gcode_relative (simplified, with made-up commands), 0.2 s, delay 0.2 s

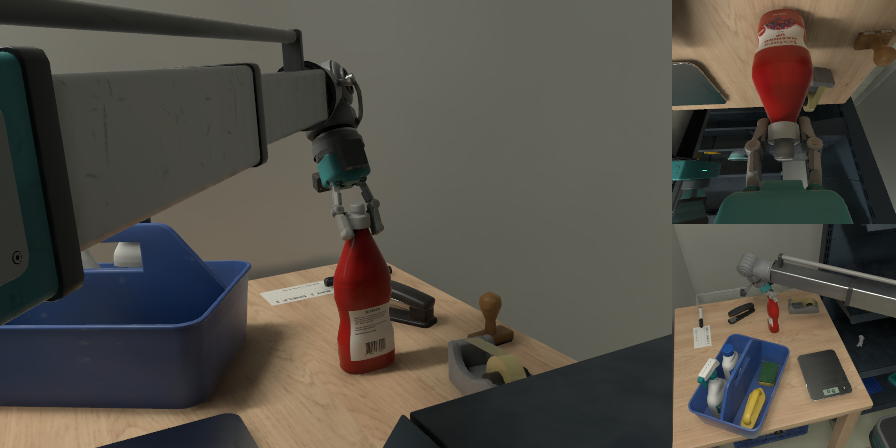R 626 713 195, 1 -49 -87, 100 2 1, 29. Camera 282 -23 400, 38 90 -24, 91 -40 -7

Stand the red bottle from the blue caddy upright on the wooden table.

G91 G1 X0.2 Y-0.2 Z-1.8 A-0.1 B0.0 C0.0 S0.4
